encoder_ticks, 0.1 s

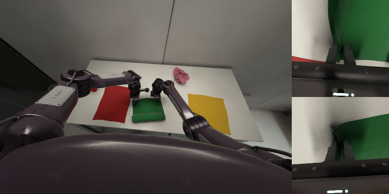R joints 30 -3 -25 50 -40 -74 -37, 534 -38 893, 1 1 -100, -99 -16 -1, 15. L joints 66 17 -106 61 -59 -9 54, 505 116 893, 0 0 -100, -99 -16 0, 14. Torso joints 946. Base. Head 5 60. Camera 122 6 1640, 50 4 -87, 9 -100 0
2392,2014,1764,2616,1591,1201,1629,15,2804,2247,844,2743,1374,1943,2658,14,946,0,0,2048,2105,2730

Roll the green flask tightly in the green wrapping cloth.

2392,2014,1765,2607,1591,1202,1627,11,2801,2248,843,2743,1375,1944,2657,12,945,0,0,2048,2107,2729
